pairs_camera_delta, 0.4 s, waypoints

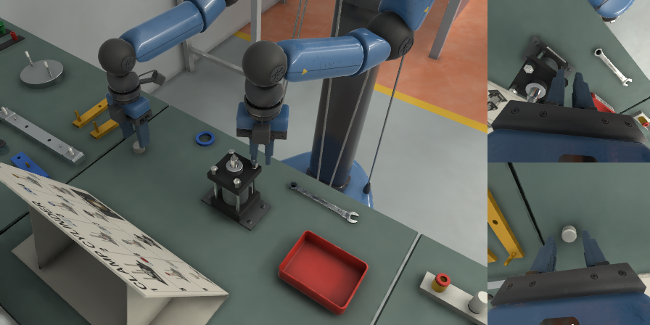R -265 -64 1012, -1 69 72, 81 44 -40, 46. L 36 -13 848, 1 67 74, 99 7 -7, 18. Base. Camera 1599, -1 -67 -74

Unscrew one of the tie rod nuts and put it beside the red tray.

R: position x=+0 y=+1 z=+0 | L: position x=-14 y=+10 z=-9 rotation rx=+0.1 ry=-0.1 rz=+0.0 grip=+1 | base forward=+0 left=+0 turn_left=+0.0
